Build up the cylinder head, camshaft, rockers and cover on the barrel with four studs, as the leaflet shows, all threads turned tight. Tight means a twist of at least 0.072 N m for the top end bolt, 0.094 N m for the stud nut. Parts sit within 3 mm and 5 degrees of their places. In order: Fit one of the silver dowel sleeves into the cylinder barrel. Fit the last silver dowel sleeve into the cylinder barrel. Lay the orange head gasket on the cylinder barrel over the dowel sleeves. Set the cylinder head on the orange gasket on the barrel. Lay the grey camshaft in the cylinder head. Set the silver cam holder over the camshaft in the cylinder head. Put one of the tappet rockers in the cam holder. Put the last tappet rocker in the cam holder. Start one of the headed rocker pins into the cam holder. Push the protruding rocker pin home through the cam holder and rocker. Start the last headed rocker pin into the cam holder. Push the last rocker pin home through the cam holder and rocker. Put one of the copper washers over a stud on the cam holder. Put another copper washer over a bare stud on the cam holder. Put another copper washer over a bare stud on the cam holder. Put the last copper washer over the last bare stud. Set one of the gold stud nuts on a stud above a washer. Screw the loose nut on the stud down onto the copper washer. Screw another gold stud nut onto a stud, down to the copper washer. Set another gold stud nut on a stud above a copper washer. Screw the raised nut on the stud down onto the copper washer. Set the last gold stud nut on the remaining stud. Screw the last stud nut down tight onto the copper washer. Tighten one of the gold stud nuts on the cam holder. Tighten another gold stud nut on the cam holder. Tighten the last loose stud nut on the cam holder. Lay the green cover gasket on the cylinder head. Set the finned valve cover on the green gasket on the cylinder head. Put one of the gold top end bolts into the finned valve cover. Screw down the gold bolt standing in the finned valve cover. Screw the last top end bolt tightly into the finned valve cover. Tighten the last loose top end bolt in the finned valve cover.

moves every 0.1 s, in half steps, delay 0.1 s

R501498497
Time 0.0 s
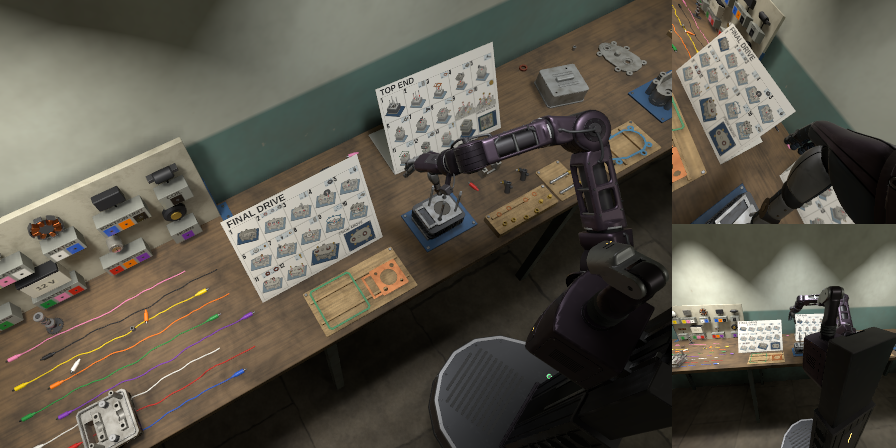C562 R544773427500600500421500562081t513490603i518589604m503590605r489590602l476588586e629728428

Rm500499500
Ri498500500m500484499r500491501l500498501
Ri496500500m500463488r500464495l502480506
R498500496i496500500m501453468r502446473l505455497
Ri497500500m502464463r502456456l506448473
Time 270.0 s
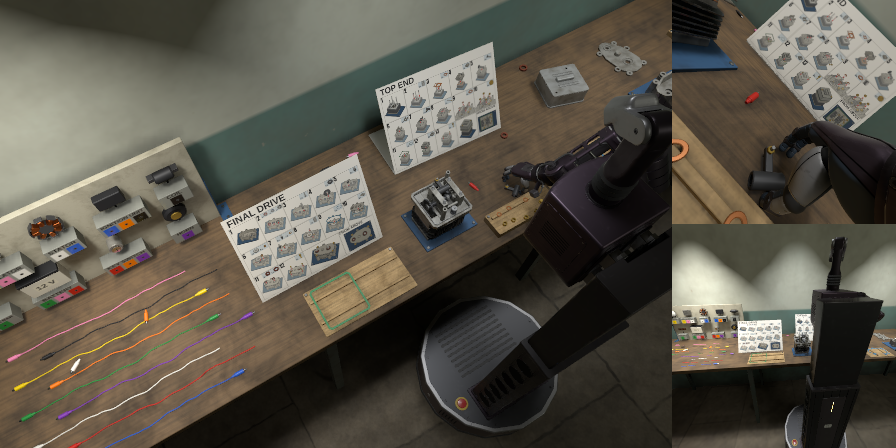C562 R628847470498600502439497579054t513506604i520572605m505573605r492534555l482533550e688754460

hold
hold
hold
hold
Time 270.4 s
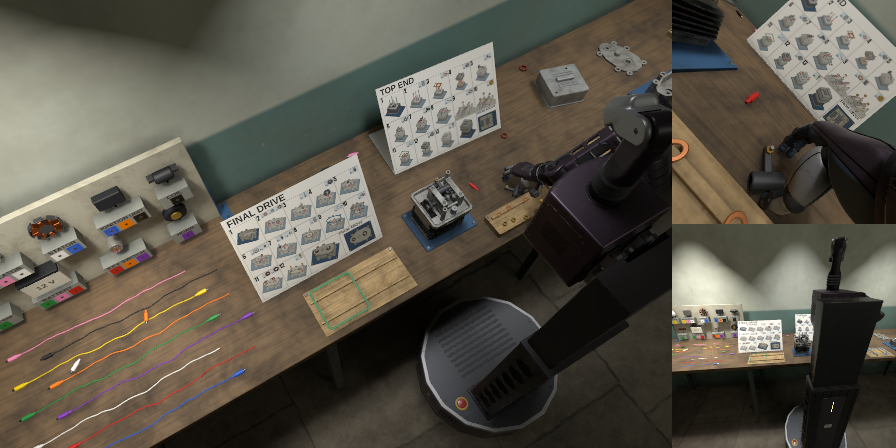C562 R628847470498600502439497579054t513506604i520572605m505573605r492534555l482533550e688754460

hold
hold
hold
hold
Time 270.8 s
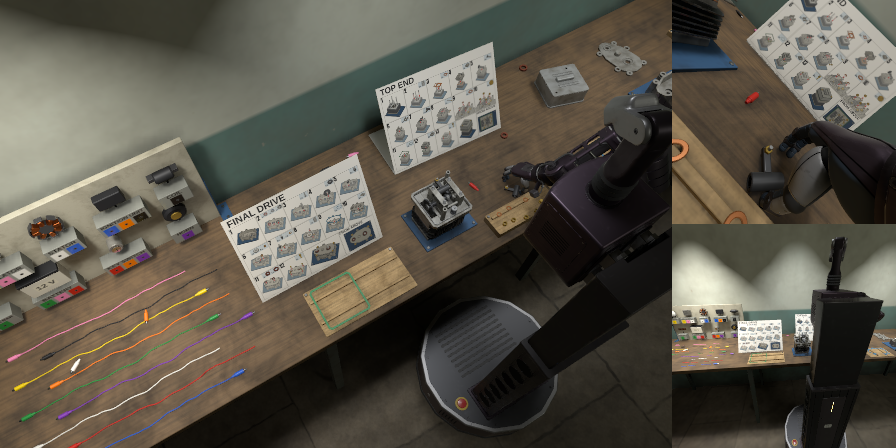C562 R628847470498600502439497579054t513506604i520572605m505573605r492534555l482533550e688754460

hold
hold
hold
hold
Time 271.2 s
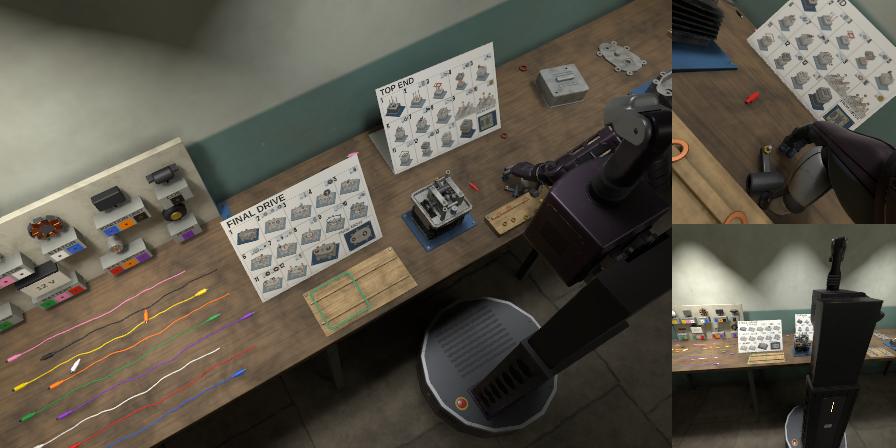C562 R628847470498600502439497579054t513506604i520572605m505573605r492534555l482533550e688754460

hold
hold
hold
hold
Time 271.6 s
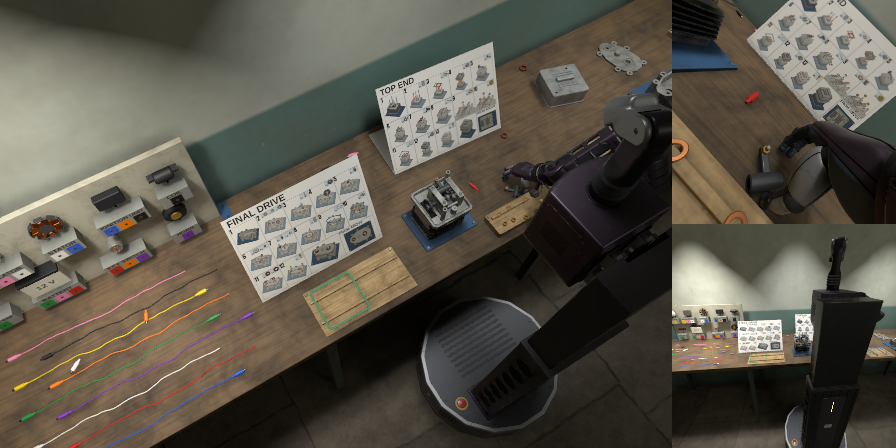C562 R628847470498600502439497579054t513506604i520572605m505573605r492534555l482533550e688754460

hold
hold
hold
hold
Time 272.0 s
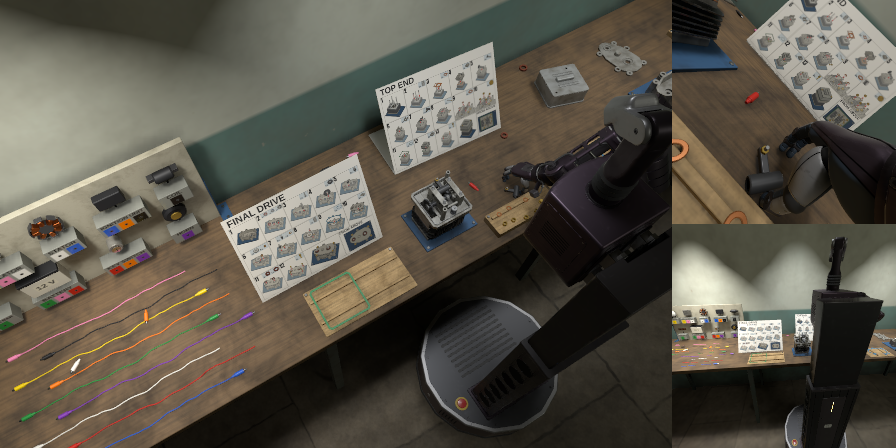C562 R628847470498600502439497579054t513506604i520572605m505573605r492534555l482533550e688754460

hold
hold
hold
hold
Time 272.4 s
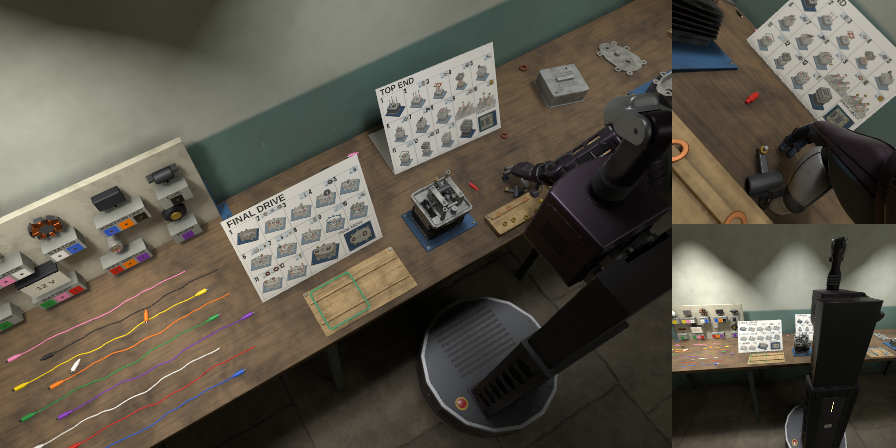C562 R628847470498600502439497579054t513506604i520572605m505573605r492534555l482533550e688754460

hold
hold
hold
hold
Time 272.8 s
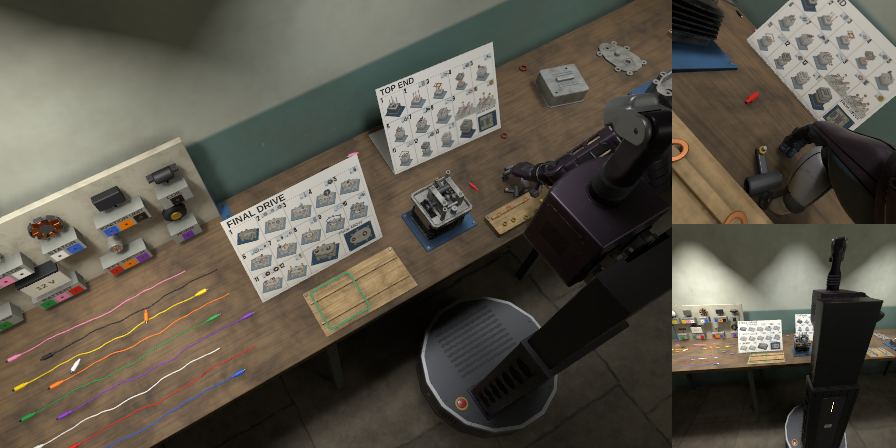C562 R628847470498600502439497579054t513506604i520572605m505573605r492534555l482533550e688754460

hold
hold
hold
hold
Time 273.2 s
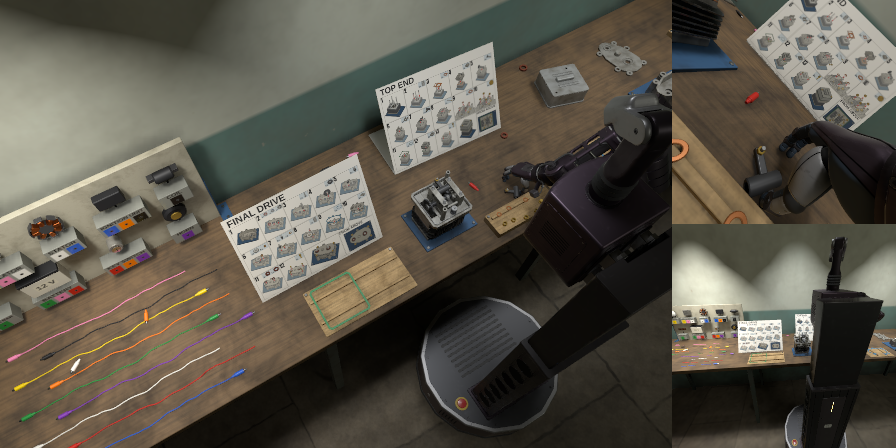C562 R628847470498600502439497579054t513506604i520572605m505573605r492534555l482533550e688754460

hold
hold
hold
hold
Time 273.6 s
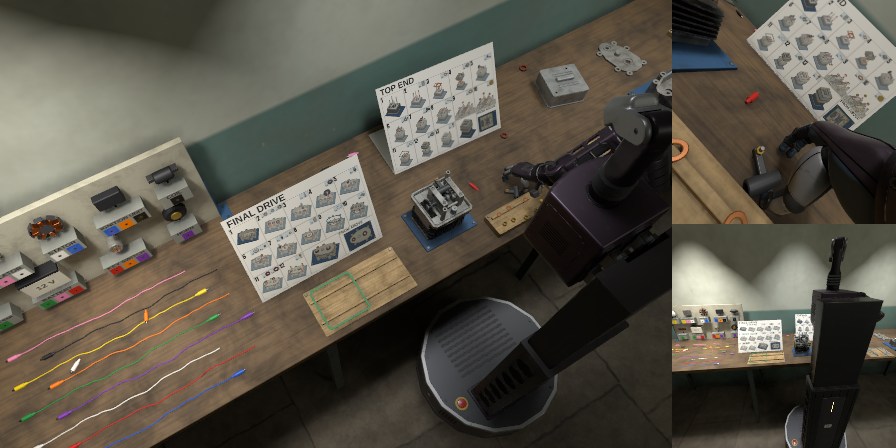C562 R628847470498600502439497579054t513506604i520572605m505573605r492534555l482533550e688754460

hold
hold
hold
hold
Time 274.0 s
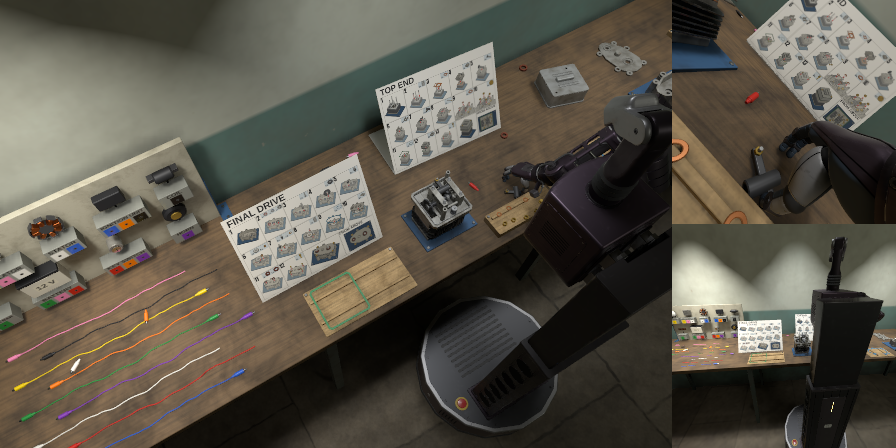C562 R628847470498600502439497579054t513506604i520572605m505573605r492534555l482533550e688754460

hold
hold
hold
hold
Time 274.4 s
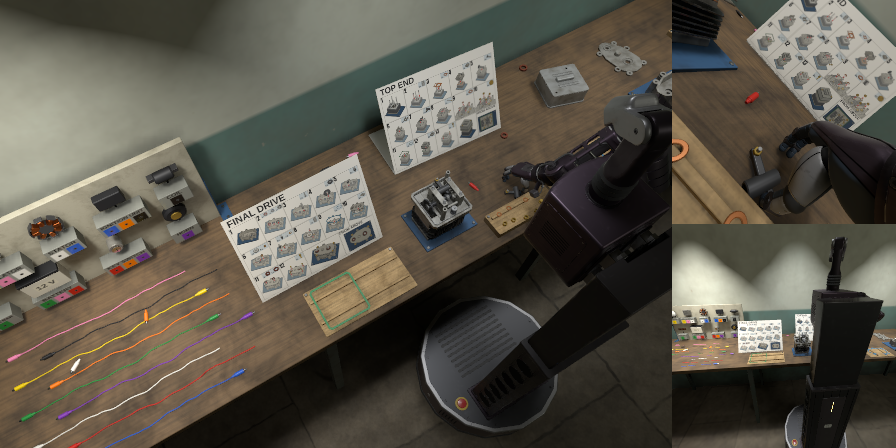C562 R628847470498600502439497579054t513506604i520572605m505573605r492534555l482533550e688754460

hold
hold
hold
hold
